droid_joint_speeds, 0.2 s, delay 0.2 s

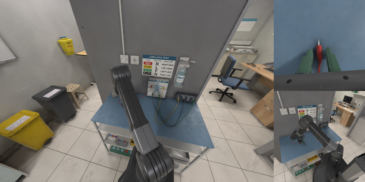R joints -45 62 74 -10 68 162, 483 277 19, -16 -39 -91, -93 37 1, 27. Torso joints 501. Base. Camera -85 29 737, 76 24 -60, 31 -95 0

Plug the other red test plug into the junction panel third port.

[0.00, -0.01, 0.02, -0.01, -0.02, 0.01, 0.76, 0.000, 0.000, 0.000, 0.00]
